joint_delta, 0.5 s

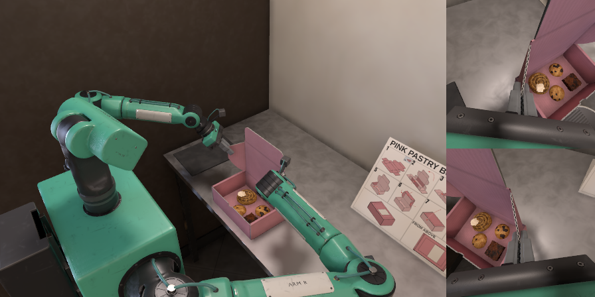R joints 80 26 -90 110 47 -63 56, 598 45 184, 52 39 -76, 61 -79 0, 2. L joints 87 75 -98 111 89 -40 -7, 601 345 182, 49 -42 -77, -66 -75 -1, 2. Torso joints 658. Base. Camera -16 -638 1083, 41 68 -61, 83 -55 -7

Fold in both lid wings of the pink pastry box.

R485415508487424325716498 L516480474589203438951498 B500500500
